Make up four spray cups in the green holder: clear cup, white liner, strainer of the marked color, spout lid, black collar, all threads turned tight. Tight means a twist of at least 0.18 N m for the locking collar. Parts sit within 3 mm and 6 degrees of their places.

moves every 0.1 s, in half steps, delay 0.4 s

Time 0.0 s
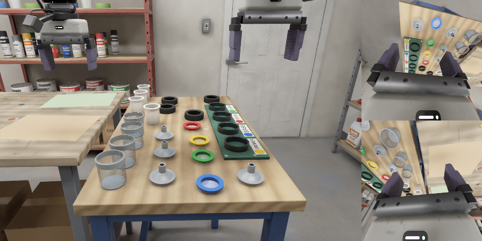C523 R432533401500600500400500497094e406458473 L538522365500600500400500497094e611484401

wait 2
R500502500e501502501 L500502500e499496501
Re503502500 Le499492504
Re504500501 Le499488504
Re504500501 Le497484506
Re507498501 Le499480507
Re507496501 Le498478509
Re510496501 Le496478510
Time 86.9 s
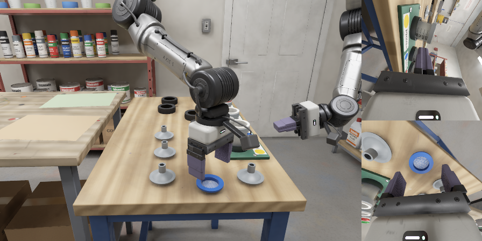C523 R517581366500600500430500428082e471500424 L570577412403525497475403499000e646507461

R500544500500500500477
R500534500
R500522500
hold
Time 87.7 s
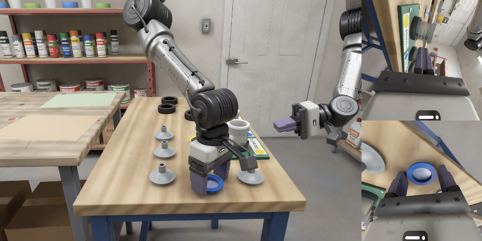C523 R517593366500600501430501428066e479502423 L570577412403525497475403499000e646507461

hold
R499484501
R502464504
R503440514e452492514
R508424527
R514422548
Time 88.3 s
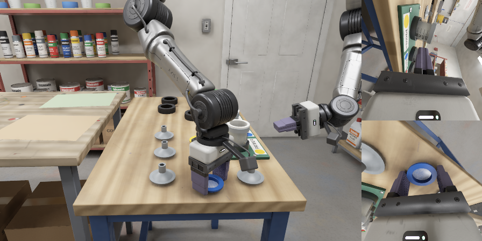C523 R517592366500600501430500428063e479502423 L570577412403525497475403499000e646507461

R523428567500500500500
R531444585
R533460595
R533476600
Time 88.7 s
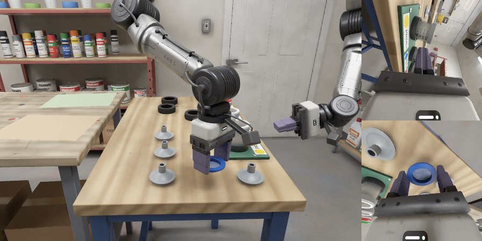C523 R518579370500600500430500428063e470501426 L570577412403525497475403499000e646507461

R534484602
R533490603
R533492603
R533492603
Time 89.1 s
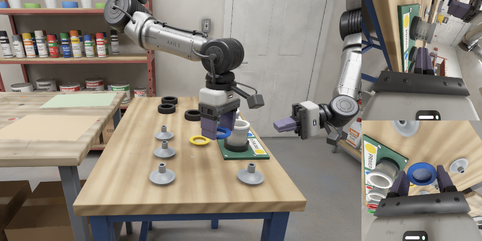C523 R524568388500600500430500428063e463501436 L570577412403525497475403499000e646507461

R536492603
R534494602
R534496599
R529500586
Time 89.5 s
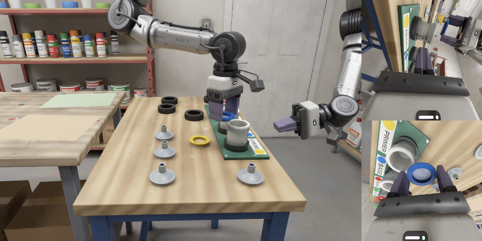C523 R531566409500600500430500428063e461503448 L570577412403525497475403499000e646507461

R524504568
R516508545
R510512528
R503508514
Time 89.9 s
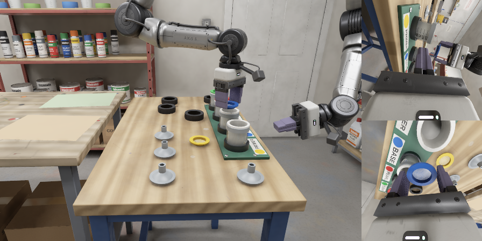C523 R538565430500600500430500429063e463504460 L570577412403525497475403499000e646507461

hold
hold
hold
hold
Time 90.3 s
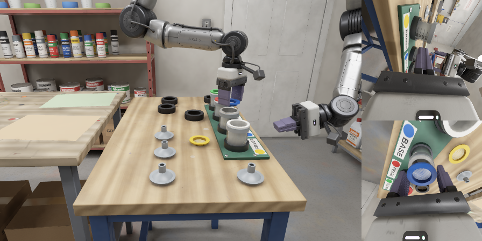C523 R541566439500600500430500428063e465505466 L570577412403525497475403499000e646507461

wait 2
R501512499e502502491
R501524499499500501500
R501530499
R501526501500500500519
R500518500
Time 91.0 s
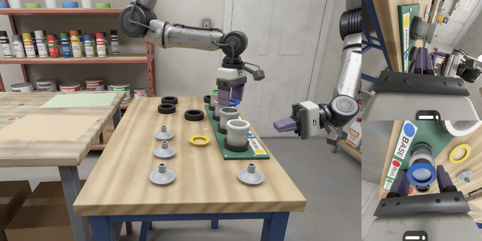C523 R541566439500600500430500428063e465505467 L570577412403525497475403499000e646507461

R499510499
hold
R500502500
hold
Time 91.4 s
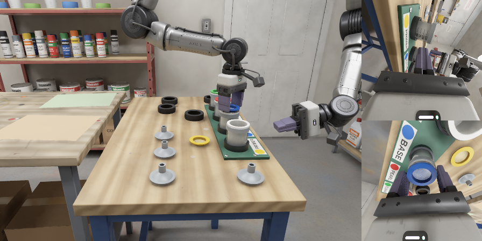C523 R541572439500600500430499428063e467506466 L570577412403525497475403499000e646507461

hold
hold
hold
R499482499
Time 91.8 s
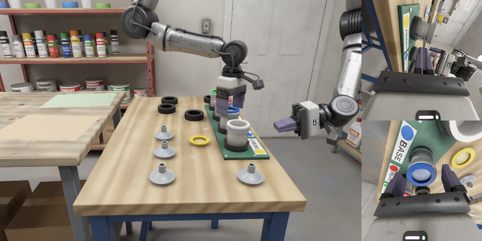C523 R541573439500600500430499428082e467506466 L570577412403525497475403499000e646507461

R493462496
R472448483500496500500
R450448468500492500500
R426470451500490500500
R412502442500490500500
R414536443500490500500
